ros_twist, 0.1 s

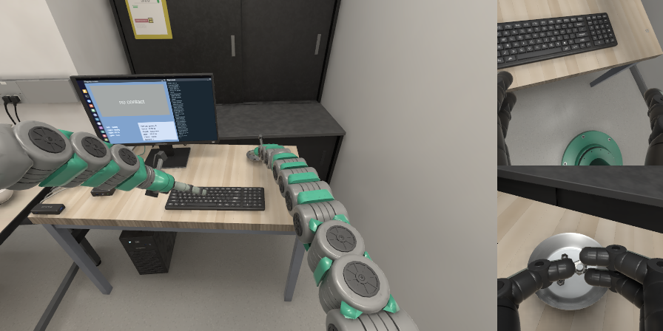R 1072 -83 72, 86 12 -50, 22 -96 15, 5, tips 0 -13 129, 12 8 129, -12 11 131. L 550 189 264, 50 -40 -77, -38 -90 22, 126, tips 0 75 145, 12 -74 147, -12 -74 147. Camera 37 -2 743, 80 -2 -60, -2 -100 0

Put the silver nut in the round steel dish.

right_twist: {linear: {x: 0.010, y: 0.010, z: -0.007}, angular: {x: 0.00, y: 0.00, z: 0.00}}
right_gripper: {position: 0.000}
right_thumb: {thumb_x: 0.000, thumb_y: 0.000, thumb_z: 0.000}
right_index: {index_x: 0.000, index_y: 0.000, index_z: 0.000}
right_middle: {middle_x: 0.000, middle_y: 0.000, middle_z: 0.000}
left_twist: {linear: {x: -0.001, y: 0.003, z: 0.000}, angular: {x: 0.00, y: 0.00, z: 0.00}}
left_gripper: {position: 0.126}
left_thumb: {thumb_x: 0.000, thumb_y: 0.000, thumb_z: 0.000}
left_index: {index_x: 0.000, index_y: 0.000, index_z: 0.000}
left_middle: {middle_x: 0.000, middle_y: 0.000, middle_z: 0.000}
